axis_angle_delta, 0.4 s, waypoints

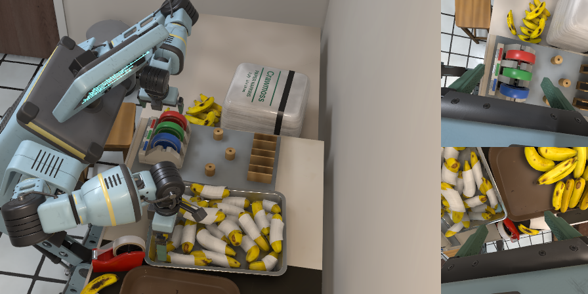R 466 -367 1030, 0 0 -100, 0 -100 0, 110. L 329 169 961, -1 43 -90, 100 -1 -1, 110. Base. Camera 670 -1220 2263, -7 69 -72, 99 16 5

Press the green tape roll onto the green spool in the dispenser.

done
